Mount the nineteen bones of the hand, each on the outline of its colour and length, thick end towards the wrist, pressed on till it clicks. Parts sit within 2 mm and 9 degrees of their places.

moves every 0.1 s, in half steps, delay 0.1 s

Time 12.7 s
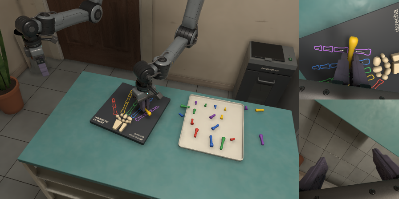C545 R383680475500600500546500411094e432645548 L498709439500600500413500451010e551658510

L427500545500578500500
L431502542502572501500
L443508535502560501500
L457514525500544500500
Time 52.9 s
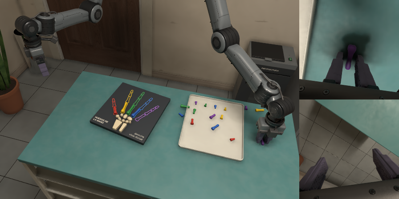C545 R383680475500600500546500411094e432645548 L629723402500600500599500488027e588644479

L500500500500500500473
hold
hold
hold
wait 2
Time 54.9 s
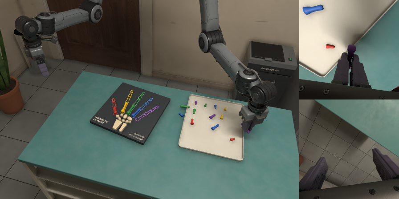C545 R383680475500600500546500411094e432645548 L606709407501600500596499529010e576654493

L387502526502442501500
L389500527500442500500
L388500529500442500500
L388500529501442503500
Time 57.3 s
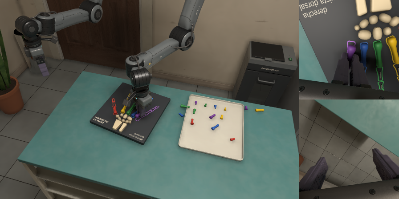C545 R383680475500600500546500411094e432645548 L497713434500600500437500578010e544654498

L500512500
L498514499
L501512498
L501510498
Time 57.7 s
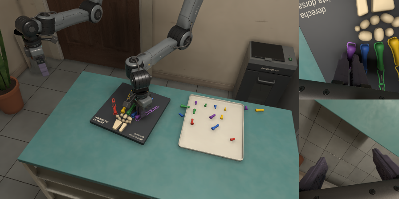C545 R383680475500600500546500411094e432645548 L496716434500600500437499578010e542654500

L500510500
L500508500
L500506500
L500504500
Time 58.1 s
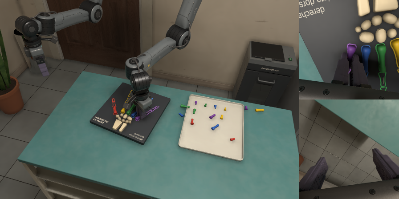C545 R383680475500600500546500411094e432645548 L497718433500600500437499578010e540654501

hold
hold
L503508503
L505514504
L506518506
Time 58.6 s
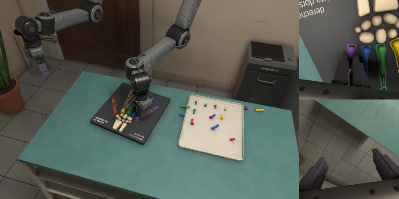C545 R383680475500600500546500411094e432645548 L496718433499600500437500578010e540654502

L506522506
L506524506501500498500
hold
L505514504
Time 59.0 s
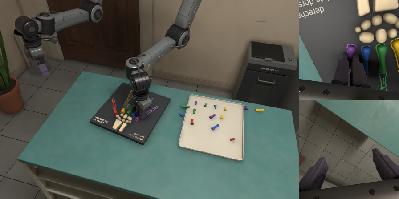C545 R383680475500600500546499411094e432645548 L496718434499600500437500578010e540653502

L502504501501500498510
L501502498500500500508
hold
hold
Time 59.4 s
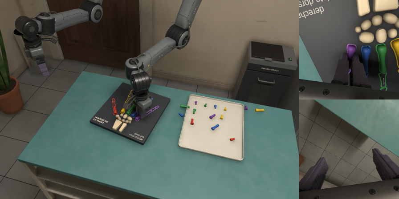C545 R383680475500600500546500411094e432645548 L496718434500600500437500578010e540654501

hold
hold
hold
hold
hold
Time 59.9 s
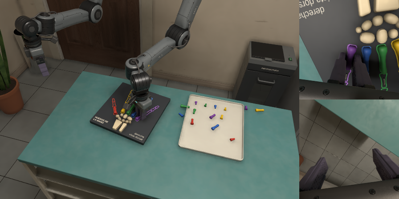C545 R383680475500600500546500411094e432645548 L497719433500600500437500578018e540653502

hold
L500492500
L500482500
L501472498
L501466498500502500509
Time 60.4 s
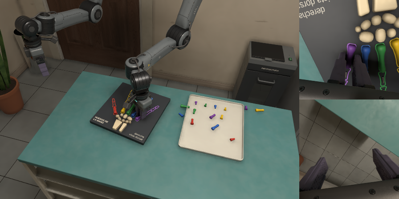C545 R383680475500600500546500411094e432645548 L497717433500600500437500578018e541654501

L509468499500510500500
L519472500500522500500
L534482501503540499500
L549494500503556499500
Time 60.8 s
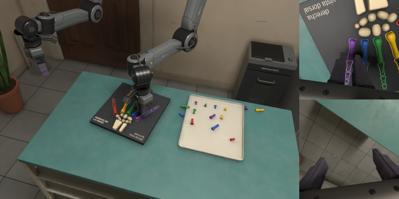C545 R383680475500600500546500411094e432645548 L499710433500600499444500583018e549654495

L560500498500570500500
L568500498499580502500
L571500497500582500500
L572500495500584500500
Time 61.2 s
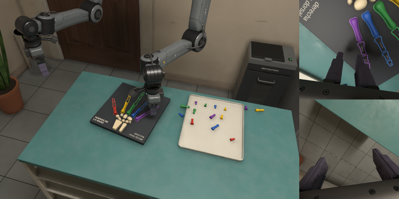C545 R383680475500600500546500411094e432645548 L511709433500600500493500600027e560657500

L572500495500584500500
L571502497500584500500
L570502499500584500500
L571500497500584500500
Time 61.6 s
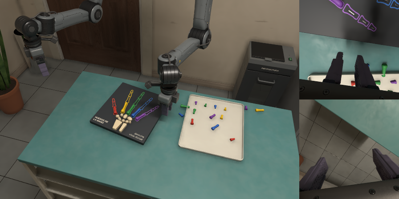C545 R383680475501600500546500411094e432645548 L527709432500600500555500584027e567659509

L571500497500584500500
L571500497500584500500
L568504498500582500500
L565508497500576500500
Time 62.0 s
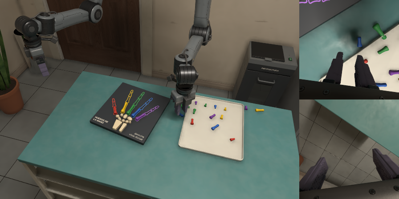C545 R383680475500600500546500411094e432645548 L543709432500600500594500534027e569660517

L552514497498562499500
L539522499498546499500
L521526501501528498500
L509524499501514498500
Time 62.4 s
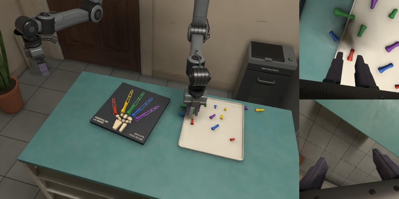C545 R383680475500600500546500411094e432645548 L555712432499600500599501486027e566660521

L505516498
L503508499
L500502500
hold
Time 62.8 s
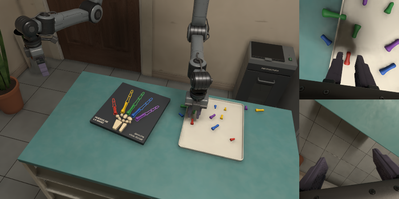C545 R383680475500600500546500411094e432645548 L557716431500600500598500480027e566660521

hold
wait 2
L500510500
L500518500
L497524501
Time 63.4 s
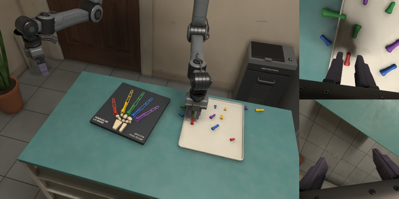C545 R383680475500600500546500411094e432645548 L557717431500600500598500480027e566660521

L498526499
L500522500
L500514500
hold
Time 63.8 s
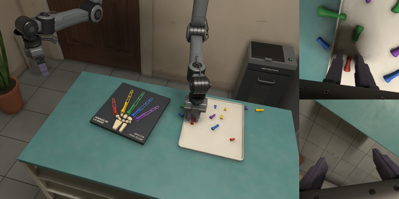C545 R383680475500600500546500411094e432645548 L557722431500600500598500480027e565660521

hold
L500500500500498500473
hold
hold
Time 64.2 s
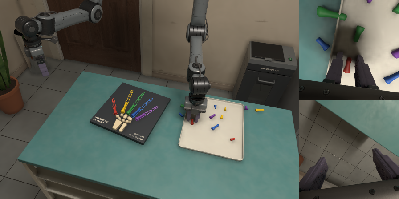C545 R383680475500600500546500411094e432645548 L557722432500600500598500481027e565660521

hold
hold
hold
hold
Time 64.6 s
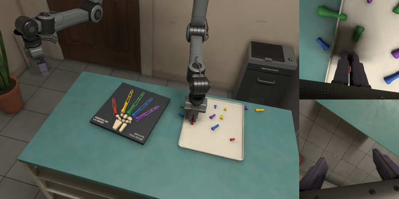C545 R383680475500600500546500411094e432645548 L556722432500600500598500481009e565660521

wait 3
L500492500
L500482500
L500470500
L496460501
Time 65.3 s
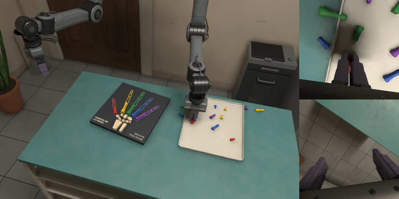C545 R383680475500600500546500411094e432645548 L556721432500600500598500481009e565660521

L486458504
L472460507500498500500
L449468514500494500500
L425480521500490500500
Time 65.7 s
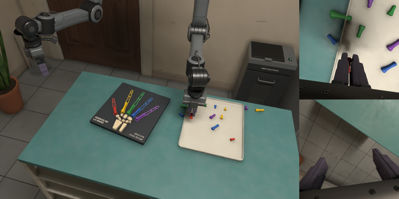C545 R383680475500600500546500411094e432645548 L553711432500600500598500481009e567660521

L406490527500488500500
L395498529499488502500
L388500529501488503500
L388500531502486501500
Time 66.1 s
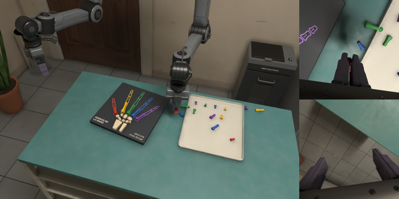C545 R383680475500600500546500411094e432645548 L533709438501600500599499490009e569660520

L388500531500486500500
L388500531499486502500
L388498531499486502500
L388498531499488502500
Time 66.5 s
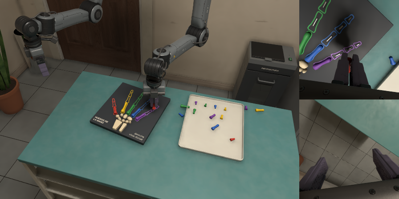C545 R383680475500600500546500411094e432645548 L508709444501600500600499501009e564660514

L388500531502488501500
L388500531502486501500
L392500530499488502500
L399500528499488502500
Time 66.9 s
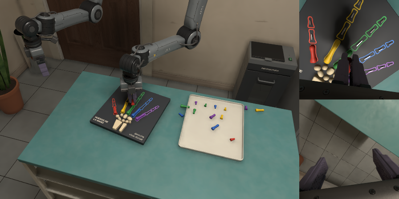C545 R383680475500600500546500411094e432645548 L483709451501600500599499511009e552658507

L418506522500490500500
L440514515500494500500
L465518509499496502500
L485518506
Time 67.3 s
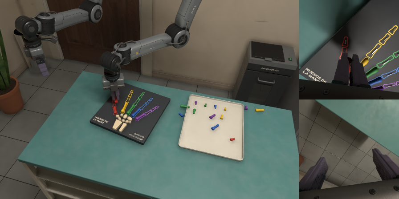C545 R382680475500600500546500411094e432645548 L464710456501600500598499518009e538654505

L495514502
L500508500
hold
hold
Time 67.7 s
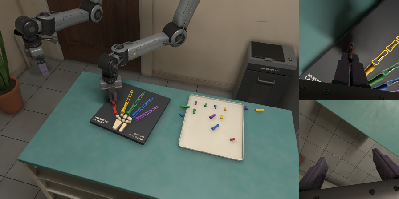C545 R383680475500600500546500411094e432645548 L462713457500600500598500519009e536653506

hold
hold
L500506500
L500512500
L499514502
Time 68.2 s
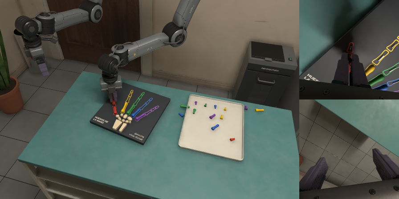C545 R383680475500600500546500411094e432645548 L462714457500600500598500519009e536653506

L499512502
L500510500500498500500
L500510500
L500508500
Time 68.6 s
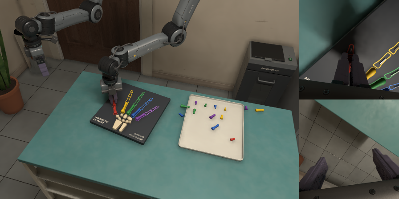C545 R383680475500600500546500411094e432645548 L462717457500600500598500520009e535653507

L500506500
L500504500
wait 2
L504510501
L505516504
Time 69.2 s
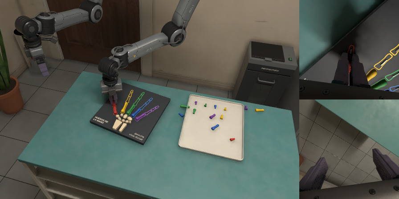C545 R383680475500600500546500411094e432645548 L462718457500600500598500520009e535653507

L507520505
L509524505
L511526506
hold
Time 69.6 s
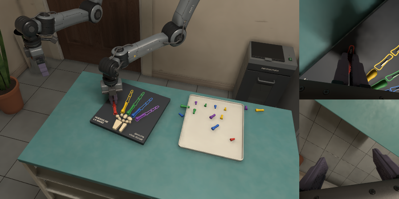C545 R383680475500600500546499411094e432645548 L462718457499600499598501520009e536653507

L505514504
L502504501503500499510
L500502500503500499508
hold
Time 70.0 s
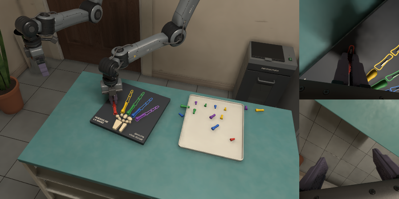C545 R383680475500600500546500411094e432645548 L462718457500600500598500520009e535653507

hold
hold
hold
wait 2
L500492500
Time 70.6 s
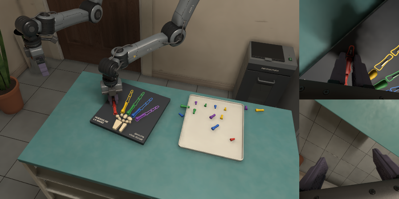C545 R383680475500600500546500411094e432645548 L462719457500600500598500520017e535653507

L500482500
L500472500
L504466501500500500510
L515468499500498500500
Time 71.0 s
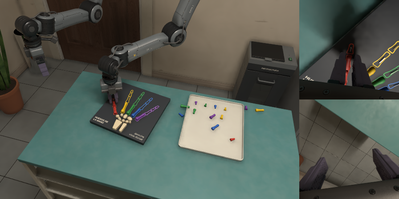C545 R383680475500600500546500411094e432645548 L462715457500600500598500520017e536653506

L530474498500494500500
L556484496500488500500
L582494497501482498500
L604500494501476498500
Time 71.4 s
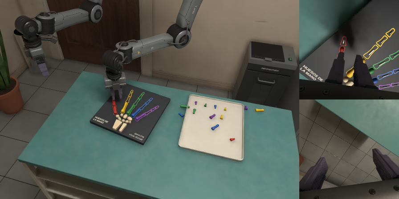C545 R382680475500600500546500411094e432645548 L469709456500600500597501525027e543656506

L615500491500474500500
L619500493500474500500
L619502493500474500500
L619502493501474498500
